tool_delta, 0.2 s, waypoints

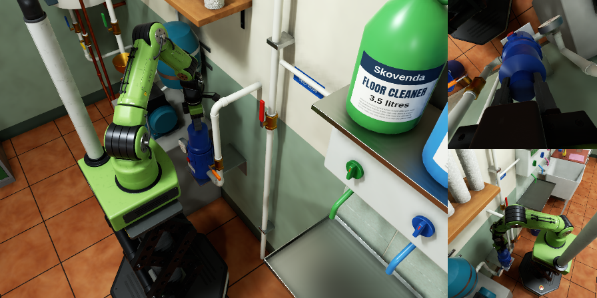R -159 1070 1107, 0 100 0, -25 0 97, 36. Camera 1371, -3 74 67, 100 5 0

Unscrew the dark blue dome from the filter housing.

R500501499500500467518
